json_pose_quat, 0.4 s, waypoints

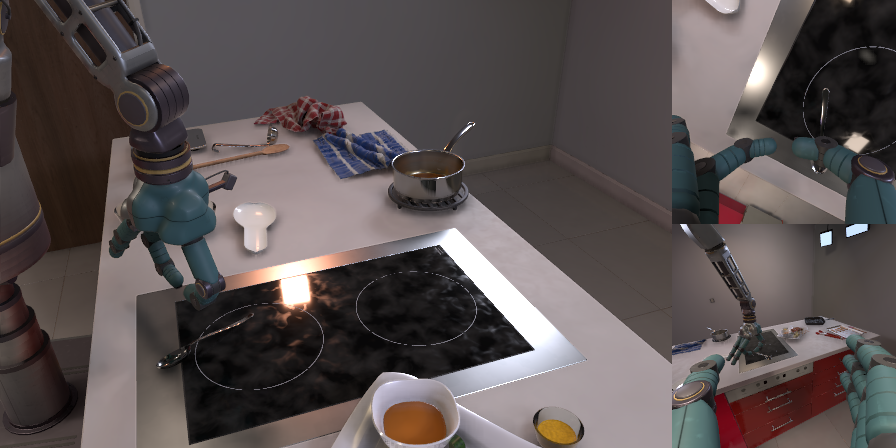R 616 5 380, 21 97 -13, 97 -22 -7, 202, tips 0 -119 232, 37 116 235, 0 116 235, -37 116 235. L 494 588 64, -9 -6 -99, 79 60 -11, 23, tips 0 27 207, 37 -160 210, 0 -24 210, -37 -164 206. Camera 1324 769 633, -87 9 -49, 13 99 -6
{"right": {"position": [0.616, 0.005, 0.380], "rotation": [0.432, -0.602, -0.452, -0.497], "gripper": 0.202, "thumb": [0.000, -0.119, 0.232], "index": [0.037, 0.116, 0.235], "middle": [0.000, 0.116, 0.235], "ring": [-0.037, 0.116, 0.235]}, "left": {"position": [0.494, 0.588, 0.064], "rotation": [0.027, -0.444, -0.894, 0.049], "gripper": 0.023, "thumb": [0.000, 0.027, 0.207], "index": [0.037, -0.160, 0.210], "middle": [0.000, -0.024, 0.210], "ring": [-0.037, -0.164, 0.206]}}

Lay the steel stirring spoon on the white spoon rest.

{"right": {"position": [0.616, 0.006, 0.380], "rotation": [0.432, -0.601, -0.452, -0.497]}, "left": {"position": [0.538, 0.629, 0.043], "rotation": [0.026, -0.444, -0.894, 0.047], "index": [0.037, -0.165, 0.205], "middle": [0.000, -0.023, 0.210], "ring": [-0.037, -0.164, 0.207]}}
